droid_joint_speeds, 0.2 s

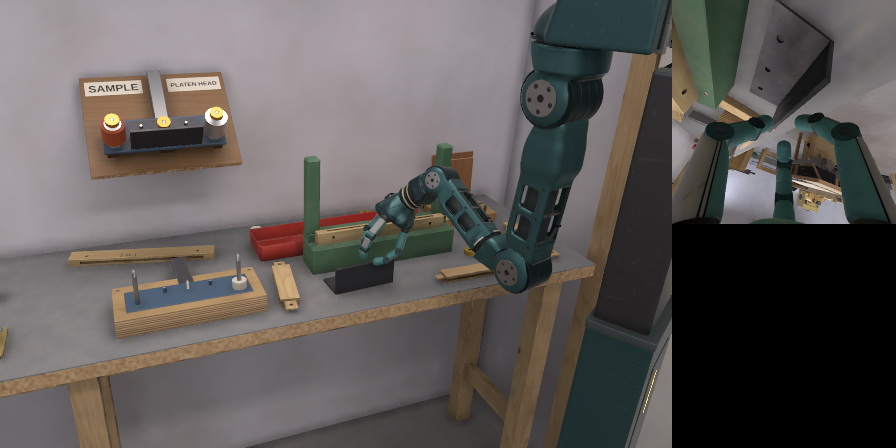R joints 17 -3 123 20 -73 -155, 451 11 94, 25 51 -82, -89 45 0, 31, tips 0 -24 152, 21 12 153, -21 12 153. Torso joints 751. Base. Camera -251 1032 745, 56 -71 -42, -78 -63 2

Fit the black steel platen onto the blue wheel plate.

[-0.04, -0.09, -0.23, 0.01, 0.31, -0.08, 0.79, 0.000, 0.000, 0.000, 0.000, 0.000, 0.000, 0.000, 0.000, 0.000, 0.000, 0.000, 0.000, 0.00]
